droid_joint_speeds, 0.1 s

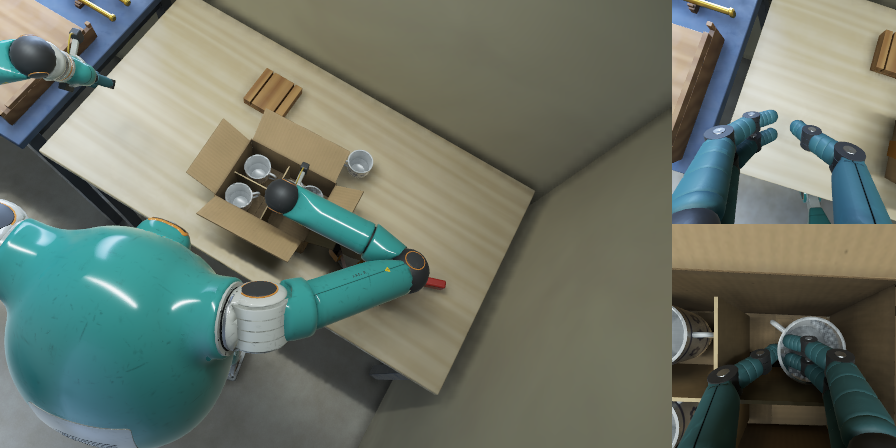R joints 57 66 -52 139 -135 94 -5, 405 -220 826, 39 -8 -92, -12 -99 3, 1, tips 0 -11 145, 12 7 146, -12 7 146. L joints 75 88 -44 128 -102 81 -30, 478 283 982, 42 -1 -91, -1 -100 1, 13, tips 0 15 145, 12 -15 147, -12 -14 147. Torso joints 438. Base. Camera -31 -306 1991, 32 -2 -95, 26 -96 11

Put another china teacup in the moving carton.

[0.04, 0.03, 0.05, 0.01, 0.08, 0.02, -0.01, 0.96, 0.000, -0.013, 0.002, 0.000, 0.017, 0.001, 0.000, 0.013, 0.001, -0.01, 0.01, 0.00, 0.00, 0.00, -0.01, 0.00, 0.90, 0.000, 0.000, 0.000, 0.000, 0.000, 0.000, 0.000, 0.000, 0.000, 0.001, 0.000, 0.000, 0.00]
